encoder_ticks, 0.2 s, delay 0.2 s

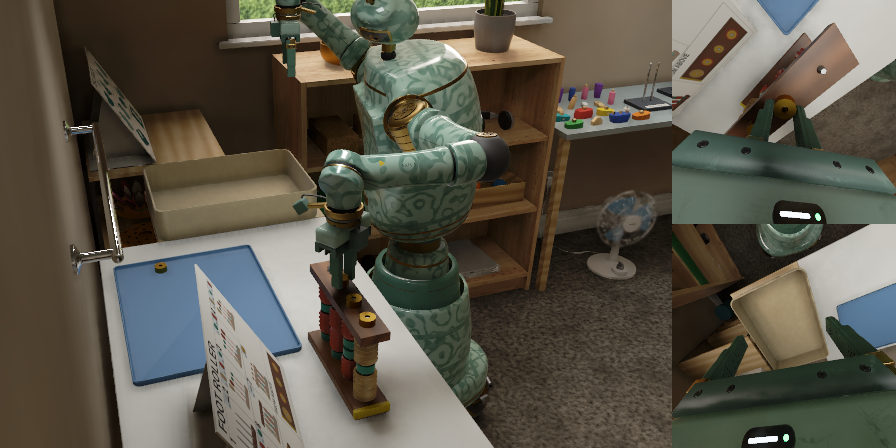R joints 143 31 -82 110 -94 129 -140, 351 -101 411, 1 0 -100, -1 100 0, 110. L joints 70 108 -57 97 136 -112 163, 325 614 208, 0 0 -100, -72 -70 0, 28. Torso joints 234. Base. Camera 522 1743 933, -14 -87 -47, -99 16 1
3673,2397,1113,3298,984,3513,453,110,2848,3279,1404,3156,3595,779,3900,28,234,0,0,2048

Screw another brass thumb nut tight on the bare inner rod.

3672,2396,1112,3297,984,3513,453,110,2849,3277,1395,3156,3586,793,3892,0,234,0,0,2048
